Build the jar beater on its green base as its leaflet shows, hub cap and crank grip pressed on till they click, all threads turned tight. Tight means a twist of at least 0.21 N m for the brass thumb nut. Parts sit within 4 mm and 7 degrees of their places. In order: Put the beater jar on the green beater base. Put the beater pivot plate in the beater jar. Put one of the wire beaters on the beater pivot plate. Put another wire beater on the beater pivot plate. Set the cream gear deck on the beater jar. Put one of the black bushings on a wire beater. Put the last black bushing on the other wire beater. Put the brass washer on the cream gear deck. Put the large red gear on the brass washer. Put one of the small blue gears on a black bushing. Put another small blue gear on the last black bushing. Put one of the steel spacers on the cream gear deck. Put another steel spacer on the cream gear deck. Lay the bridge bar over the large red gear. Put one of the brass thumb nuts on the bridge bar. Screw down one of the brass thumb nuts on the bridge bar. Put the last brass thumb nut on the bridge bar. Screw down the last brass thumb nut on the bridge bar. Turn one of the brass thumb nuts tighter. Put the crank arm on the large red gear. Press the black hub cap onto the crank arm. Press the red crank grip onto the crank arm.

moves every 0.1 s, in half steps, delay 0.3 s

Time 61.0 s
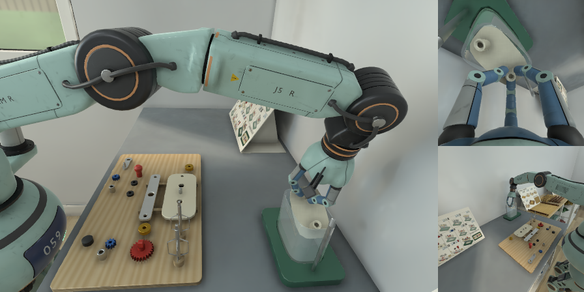C530 R554587351498595531464470588013t500486647i512507646m487508646e469519338

R500512500
R500510500
R500510500
R500512500
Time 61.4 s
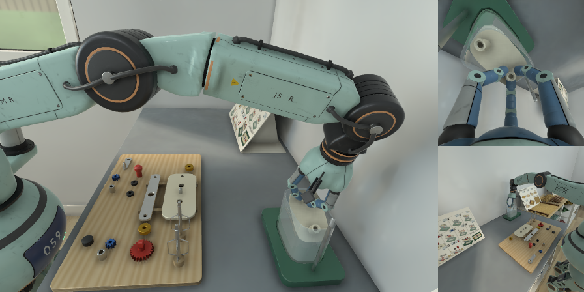C530 R554589351498595531464470588013t500486647i512507646m487508646e469520338

R500512500
R500512500
R500510500
R500510500
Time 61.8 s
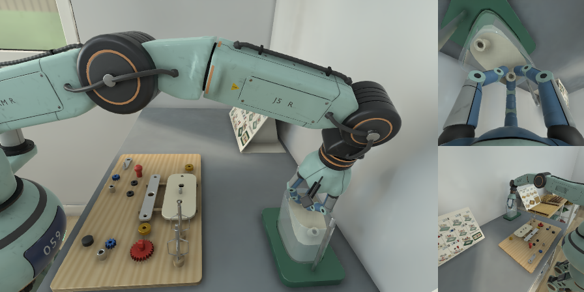C530 R554592351498595531464470588013t500486647i512507646m487508646e469520338

R500510500
R500510500
R500510500
R500510500
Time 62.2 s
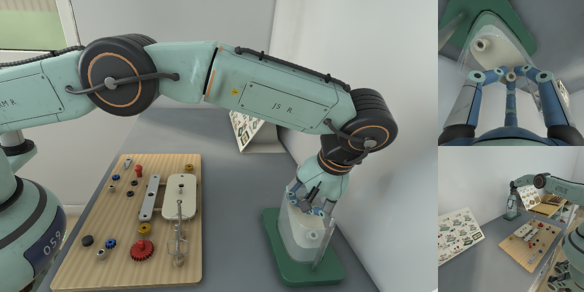C530 R554594351498595531464470588013t500486647i512507646m487508646e469521338

R500510500
R500512500
R500512500t500510495i490492494m511493494
R500498500t500511494i488491492m512492493
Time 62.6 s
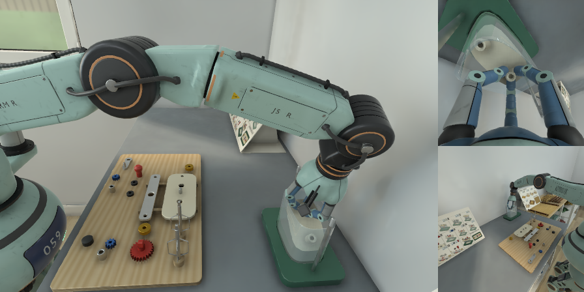C530 R554597351498595531464470588013t500486647i512507646m487507646e470522338

Rt500512494i488490492m513492493
hold
hold
hold
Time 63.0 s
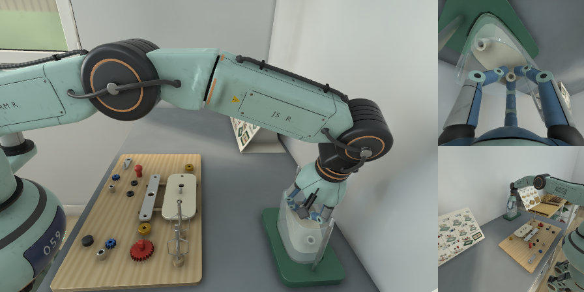C530 R553598350497595531465470588013t500486646i512507646m487507646e470523338

hold
Rt500508496i491494495m510494495
Rt500502499i497498499m503498499
Rt500499500i501501500m499501500
Rt500499500i502501500m499501500
hold
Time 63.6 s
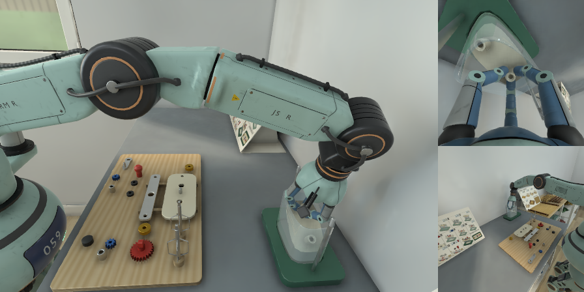C530 R554597351497595531464470588012t500486646i512507646m487507646e470522338

hold
Rt500498499i502501500m498501499
hold
Ri503501500m498501500
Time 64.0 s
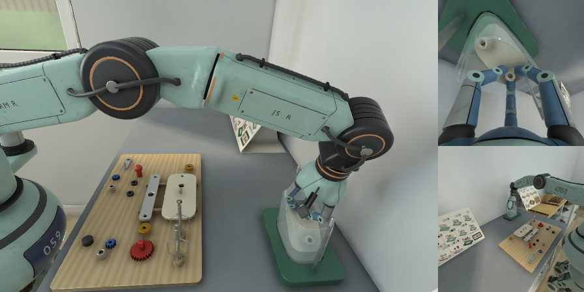C530 R554597350497595531464470588017t500484647i513508646m485508647e470522338

Rm500500501
Ri503501500
Rm501499500
hold
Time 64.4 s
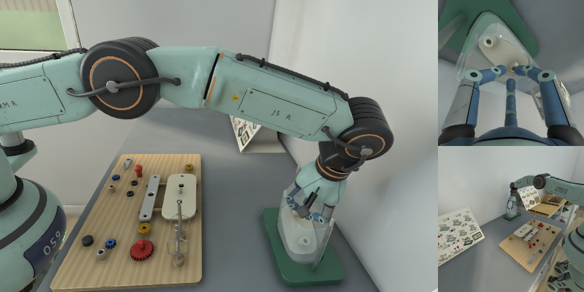C530 R554597351498595531464470588019t500482646i514508646m484509646e470522338

Ri503501501
hold
R498492500
R498466500m499500500
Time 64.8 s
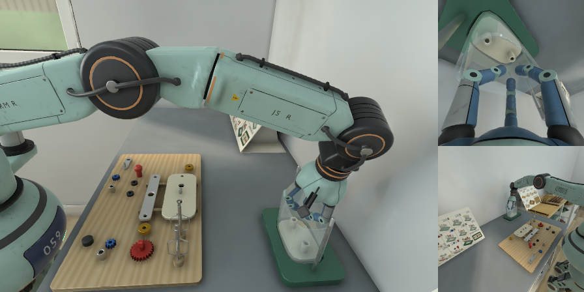C530 R554597351498595531464470588019t500482646i515508645m485509646e470522338

R496442499i502501501
R484440497498500500500i500501501
R469450492494500501500
R442462483490500500500i499500500m500501500
R417476474488502500500
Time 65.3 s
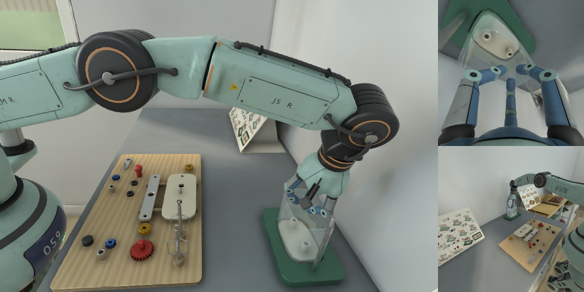C530 R553591350498595531464470588021t500482646i517509646m484509646e469519338

R402484469488502500500t500499500
R398492470488500500500
R398496470486500499500m499500500
R398498470485502501500
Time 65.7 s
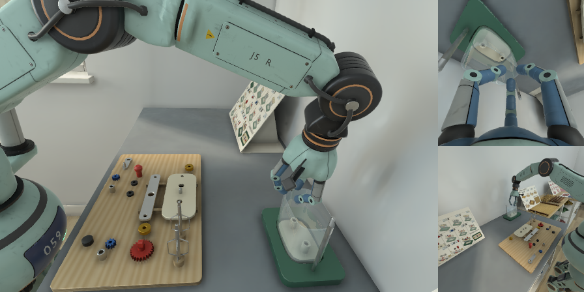C530 R541582347498597525465476590021t500482646i517510646m484509646e459498338

R398498470487502502500
R400500469487502502500
R400502469485502501500
R400504471485500501500
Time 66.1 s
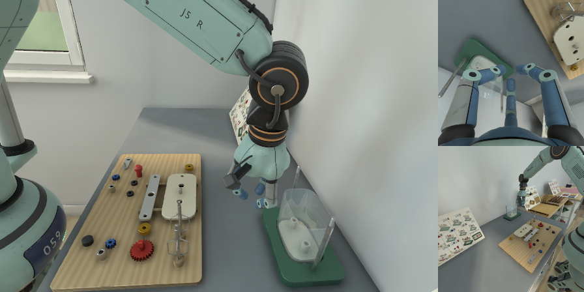C530 R519581340500599516466485593022t500481646i517510646m484509646e442478339

R408506472487500502500
R423510475489502502500
R448520484491502502500
R473524493
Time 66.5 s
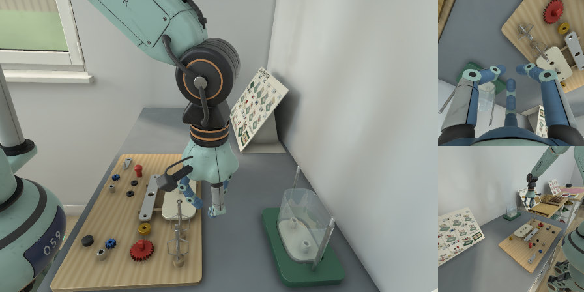C530 R496581334501600506466494594022t500481646i517510646m483509646e426467340

R490516498498500502500
R498506500
hold
hold
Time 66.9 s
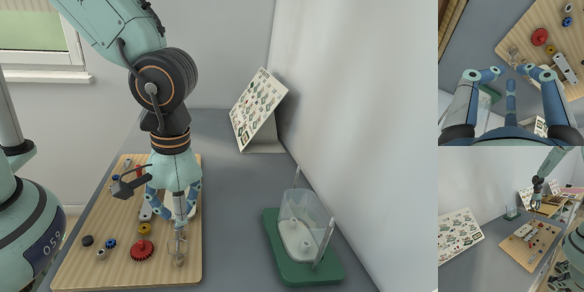C530 R484585330500600501467499595022t500481646i517510646m483509646e420463340

hold
hold
hold
R501524504
R500546508500502500500
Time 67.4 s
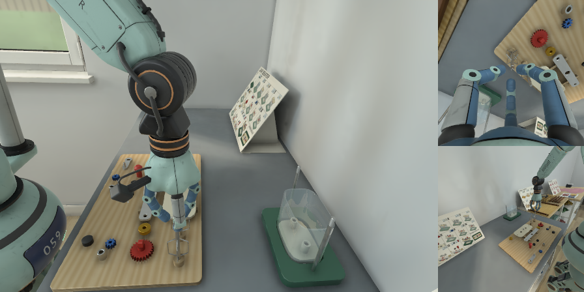C530 R483585330500600500467500595022t500481646i517510646m483509646e420463340

R501548506
R502538502
R500522500
hold
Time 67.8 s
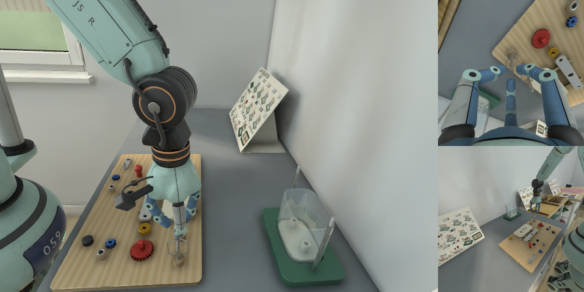C530 R483592331500600500468500595022t500481646i517510646m483509646e423465340

hold
Rt500504500i496498500m504498500
hold
Ri496498500
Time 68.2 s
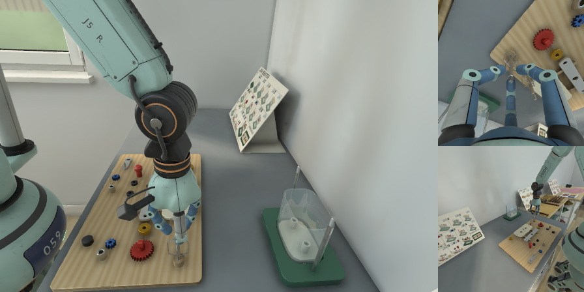C530 R483596331500600500468500595022t500481646i517510646m483509646e427467339

Rt500504500i496498500m504498500
Ri496498500m504498500
Rt500504500i496498500m504498500
Rt500499500i499499499m501499499
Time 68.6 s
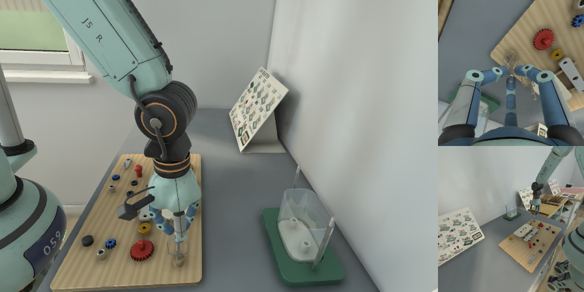C530 R483596331500600500468500595014t500485646i513508646m487508646e427467339

Rt500506497i492495495m508495495
Rt500513494i484490490m516491490
Rt500519490i477487484m523487484
Rt500520488i476486481m524486481
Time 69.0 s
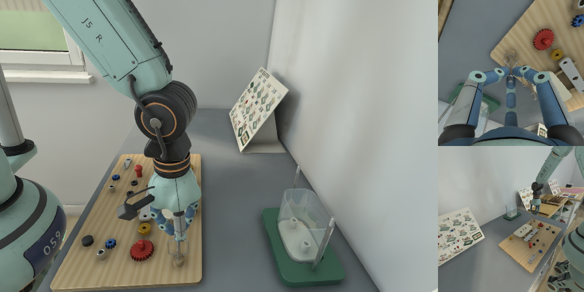C530 R483596331500600500468500595008t500487646i510506646m490506646e427467339

Rt500519489i477487483m522487483
Rt500517490i479488485m520488485
Rt500516491i481488486m519488486
Rt500515491i482489486m518489487
R500494500t500514492i483490488m517489488
R500470500m516490489
R504444501500504500500
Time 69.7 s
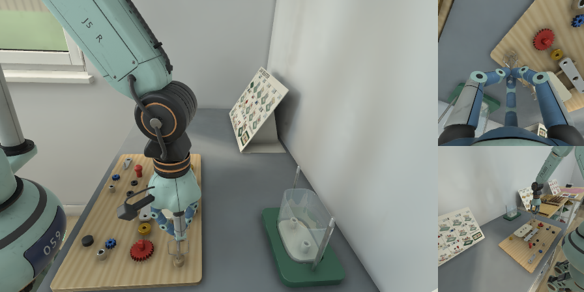C530 R483596331500600500468500595002t500490645i507504645m493504645e427467339

R524434505500520500500i484490489
R548438507500538500500t500513493
R571446510500550500500m516490489
R587452513502554500500
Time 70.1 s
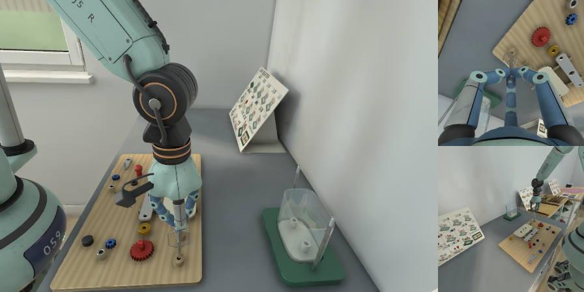C530 R484587331500600500471500596002t500490645i507504645m493505645e423465340

R595456512502556500500
R595460512500556500500i485491490m515491490
R597460513500558500500
R597462515502556500500
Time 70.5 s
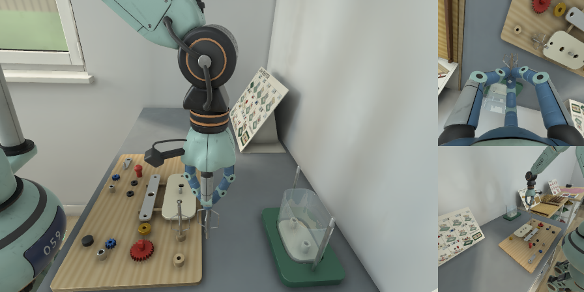C530 R501576333500600500509500600002t500490646i507504645m493504645e426466341

R599464513502558498500
R597466513500558498500t500512493m514491491
R601466513500558498500
R599472513500554498500
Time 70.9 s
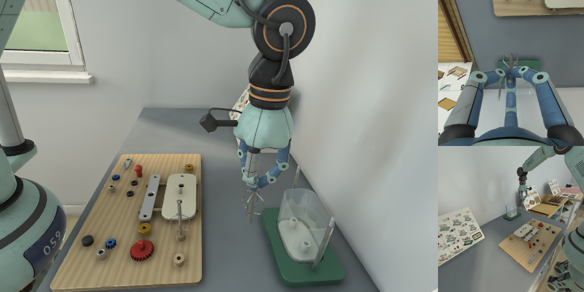C530 R523567336499600500550500586002t500490646i507504645m493504645e439475341

R586484510500546498500
R569494509501540496500
R553506508501534494500
R538528505501528494500
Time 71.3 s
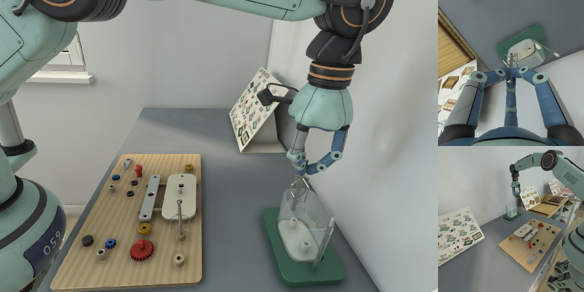C530 R544560338499600500582500557002t500490646i507504645m493504645e455493342

R524550503500520498500
R514568501500510502500
R510576500
R506562499500500502500
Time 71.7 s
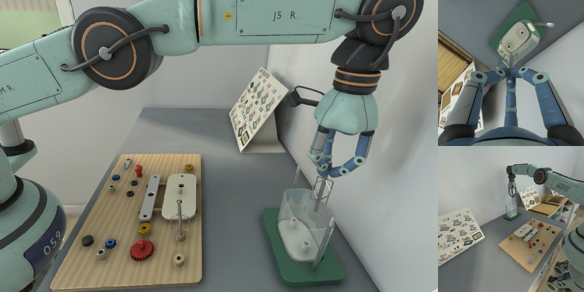C530 R555564340502600500593498536002t500490646i507504645m493504645e467513342

R502542500
R500520500
hold
hold
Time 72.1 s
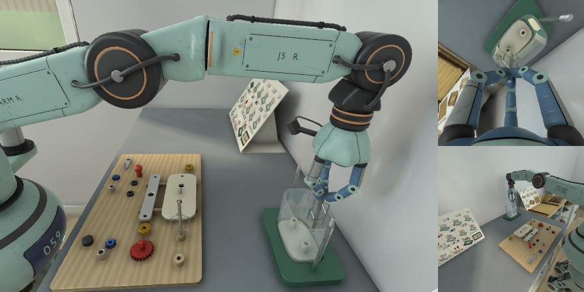C530 R556578340500600500594500533002t500490646i507504645m493504645e469520342

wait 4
R500502500
R498506498500502500500
R496508497500504500500
R496508497498504500500
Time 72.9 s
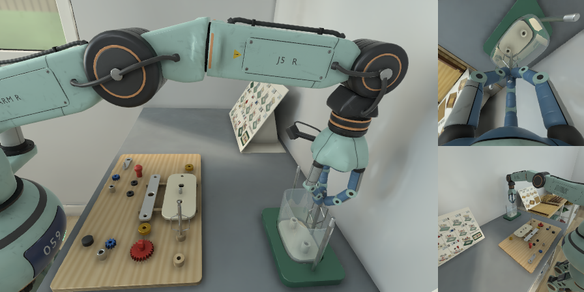C530 R556580340500600500594500533002t500490646i507504645m493504645e469519342

R496508497498504502500
R496510497498504502500
R497510495498506502500
R496508497
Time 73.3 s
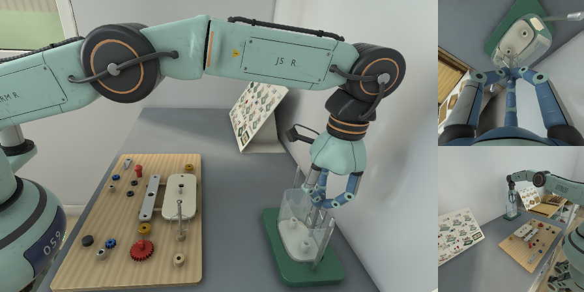C530 R555581339500600499595500531002t500490646i507504645m493504645e468517342

R496508497500504500500
R498506498
R500506500
R500506500t500513493i486491491m513490491
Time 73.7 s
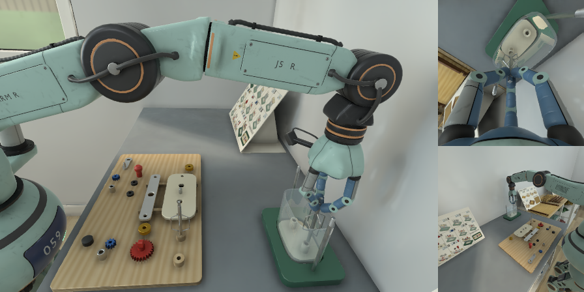C530 R555583338499600498596502528002t500490646i507504645m493504645e468517342

R500506500
R500506500
R500506500
R500506500
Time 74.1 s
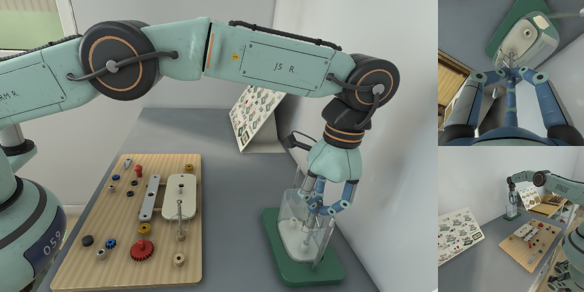C530 R554585338499600498596502527002t500490646i507504645m492504645e468517342

R500506500
R500508502
R500510502
R502510502
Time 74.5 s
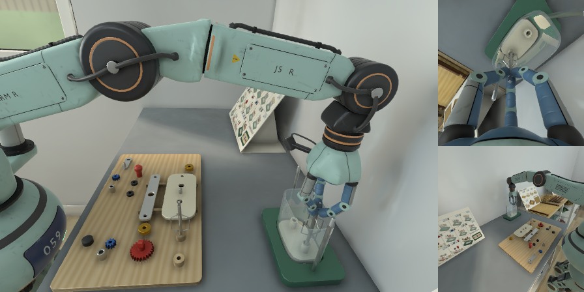C530 R555586338499600498596502527002t500490646i507504645m492504645e468517342

R502510502
R500510502
R500510502
R500510502
